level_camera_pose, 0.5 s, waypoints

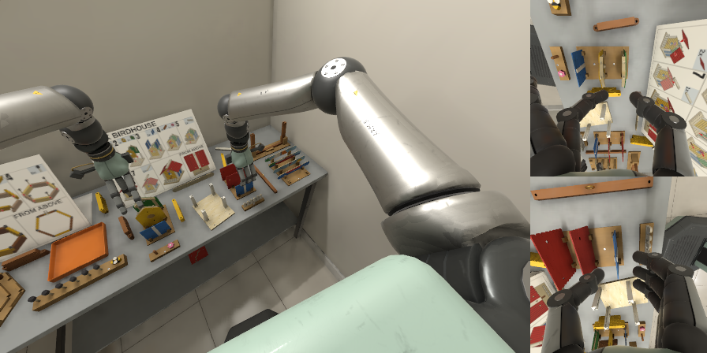R -87 563 514, 0 100 0, 54 0 -84, 39, tips 0 -29 145, 23 28 147, 0 28 147, -23 28 147. L -451 496 401, -1 100 2, -48 -2 88, 29, tips 0 25 145, 23 -103 129, 0 -22 147, -23 -103 129. Base. Camera 686, 0 74 67, 100 0 0
R478641378500600500554500416039t500500500i500500500m500500500r500500500 L387624350499600502452498588029t500500500i500500500m500500500r500500500 B500500500

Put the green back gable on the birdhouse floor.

R478641378500600500554500416040 L384633351499600503445497584029t500500501i500501500m500499500r500501500
